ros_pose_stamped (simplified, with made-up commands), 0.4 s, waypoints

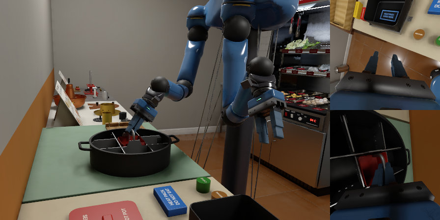R 530 287 919, 58 32 -75, 77 9 63, 8. L 202 671 1006, 16 60 -79, 26 -79 -55, 38. Base. Camera 663 1249 1210, -26 -94 -21, -97 26 4
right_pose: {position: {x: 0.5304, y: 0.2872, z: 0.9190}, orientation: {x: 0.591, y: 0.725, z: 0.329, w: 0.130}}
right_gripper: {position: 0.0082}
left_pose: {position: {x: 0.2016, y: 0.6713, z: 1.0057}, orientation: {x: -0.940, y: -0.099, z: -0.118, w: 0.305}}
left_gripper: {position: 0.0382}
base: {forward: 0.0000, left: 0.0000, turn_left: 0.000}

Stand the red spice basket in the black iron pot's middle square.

right_pose: {position: {x: 0.5303, y: 0.2867, z: 0.9185}, orientation: {x: 0.591, y: 0.725, z: 0.329, w: 0.129}}
right_gripper: {position: 0.0382}
left_pose: {position: {x: 0.2018, y: 0.6711, z: 1.0058}, orientation: {x: -0.940, y: -0.099, z: -0.118, w: 0.304}}
